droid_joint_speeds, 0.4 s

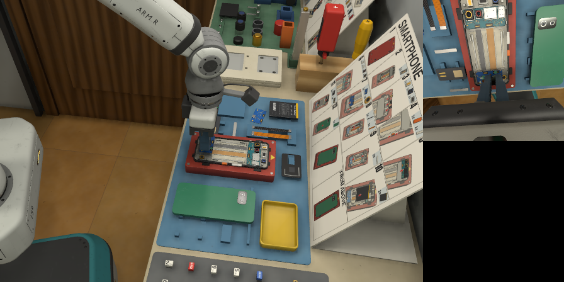R joints 0 24 111 0 44 20, 547 2 52, 0 0 -100, -33 -95 0, 8. Torso joints 355. Base. Camera 428 -581 681, 15 67 -72, 98 -20 2

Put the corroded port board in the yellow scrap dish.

[0.31, 0.14, -0.32, 0.00, 0.17, -0.31, 0.95, 0.000, 0.000, 0.000, 0.000]
